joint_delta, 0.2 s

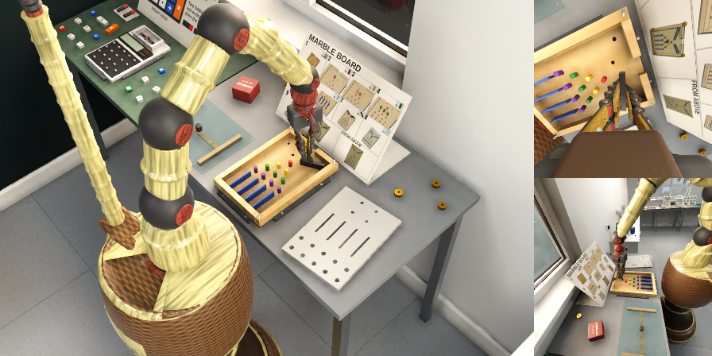R joints -5 13 34 98 -1 34 -61, 543 38 85, 0 -1 -100, 92 -40 1, 11. Torso joints 164. Camera -386 -840 1499, 42 48 -77, 71 -70 -5

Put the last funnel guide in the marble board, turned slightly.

R445519493477511512606489
